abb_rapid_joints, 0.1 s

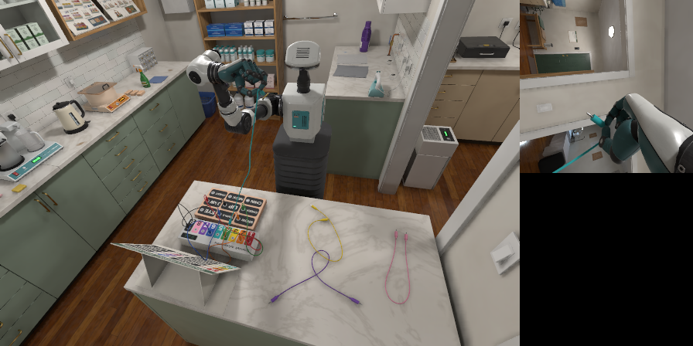R joints 101 8 69 89 -91 -58, 536 -49 1580, 56 72 -42, -46 69 56, 0, tips 18 39 106, 19 53 108, 7 45 63, -10 43 56, -22 42 51. Torso joints 366. Base. Camera 1198 172 1898, -69 -27 -68, -28 96 -9
MoveAbsJ [100.7,8.4,69.2,88.5,-91.2,-57.5], vmax, fine, tool0;
g_MoveTo 0.0;
Set_thumb [17.6,38.7,106.4];
Set_index [18.9,53.0,108.4];
Set_middle [6.8,44.9,62.8];
Set_ring [-9.8,42.8,56.3];
Set_little [-22.3,41.7,51.0];
Set_torso [366.2];
Set_base [0.0,0.0,0.0];

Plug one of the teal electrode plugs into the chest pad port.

MoveAbsJ [95.8,6.4,74.4,95.8,-91.6,-63.0], vmax, fine, tool0;
Set_thumb [19.6,51.4,99.0];
Set_index [21.8,40.6,100.0];
Set_ring [-10.0,43.0,56.9];
Set_little [-21.9,41.7,51.4];
Set_base [0.0,-0.1,0.0];
